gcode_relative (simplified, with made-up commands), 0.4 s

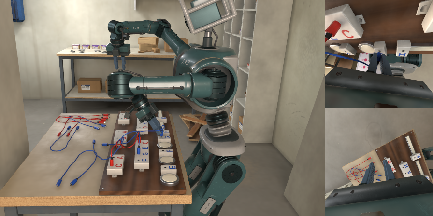R 405 -329 1138, -7 -25 -96, -97 25 0, 26. L 215 22 928, -56 25 -79, -41 -91 0, 11. Base. Camera 285 1222 1432, -6 -95 -31, -100 6 3

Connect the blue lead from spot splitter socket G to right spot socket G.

T2 G91 G1 X0.0 Y0.1 Z-9.7 A0.0 B0.0 C0.0 S6.9
